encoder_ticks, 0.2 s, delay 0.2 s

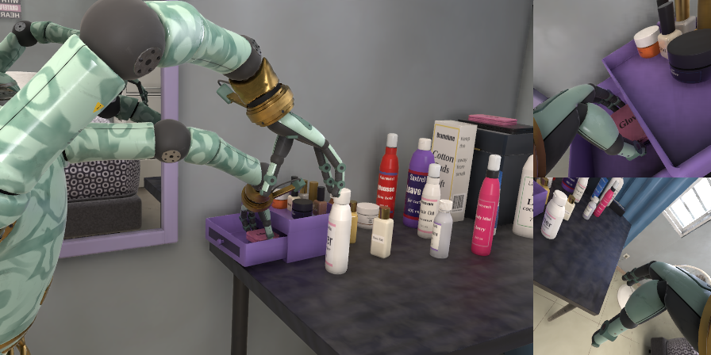R joints 141 6 54 80 113 60 -116, 468 -16 257, 0 0 -100, 100 0 0, 81, tips 13 -10 103, 18 89 104, 3 90 105. L joints 97 -3 -37 44 -5 -50 117, 523 371 43, 30 11 -95, 30 -95 -1, 62, tips 12 -3 104, 18 -77 105, 3 -77 106. Torso joints 583. Camera 226 -683 450, 27 93 -25, 96 -27 5
3656,2111,2664,2957,3330,2732,724,81,13,-10,103,18,89,104,3,90,105,3150,2011,1627,2547,1986,1477,3378,62,12,-3,104,18,-77,105,3,-77,106,583

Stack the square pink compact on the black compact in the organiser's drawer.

3656,2111,2665,2957,3331,2732,724,81,13,-10,103,18,89,104,3,90,105,3150,2011,1627,2545,1986,1476,3378,73,12,4,104,18,-82,105,3,-83,105,583
